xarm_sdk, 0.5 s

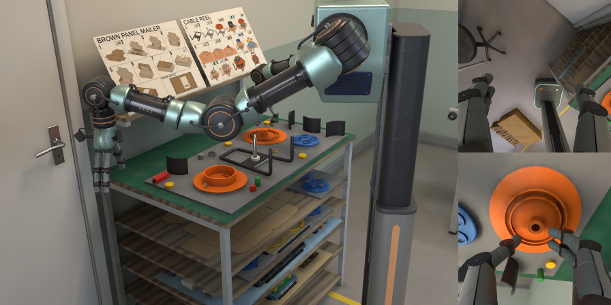R 330 -721 79, -4 -17 -99, 97 -26 0, 43, tips 0 -31 146, 12 30 146, -12 29 147. L 657 236 269, 0 0 -100, 0 -100 0, 126, tips 0 75 145, 12 -74 147, -12 -74 147. Base. Camera 148 1383 853, 15 -91 -40, -99 -15 -4
right.set_servo_cartesian([329.5, -720.9, 79.1, 179.9, 9.8, 74.9])
right.set_gripper_position(291)
right.move_thumb(0.0, -30.6, 145.7)
right.move_index(11.5, 29.8, 146.4)
right.move_middle(-11.5, 29.5, 146.8)
left.set_servo_cartesian([656.6, 236.1, 269.4, -179.9, 0.1, 0.0])
left.set_gripper_position(850)
left.move_thumb(0.0, 75.1, 145.4)
left.move_index(11.5, -74.1, 146.5)
left.move_middle(-11.5, -74.1, 146.5)
base.move(0.0, 0.0, 0.0)

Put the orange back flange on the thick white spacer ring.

right.set_servo_cartesian([331.0, -719.7, 36.7, 179.9, 9.8, 74.9])
right.set_gripper_position(293)
right.move_thumb(0.0, -30.8, 145.7)
right.move_index(11.5, 30.4, 146.3)
right.move_middle(-11.5, 29.1, 146.8)
left.set_servo_cartesian([656.9, 236.1, 269.1, -179.9, 0.1, 0.0])
base.move(-0.1, -0.2, 0.0)
